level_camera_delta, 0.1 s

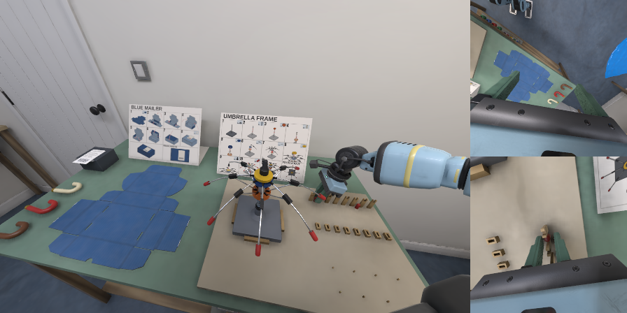R 329 498 413, -21 98 3, 17 0 99, 22. L -513 65 78, 0 100 0, -98 0 -21, 110. Base. Head -12 36. Camera 1357, 0 59 81, 100 0 0

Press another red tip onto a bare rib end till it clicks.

R500501500 L500500500 B500500500
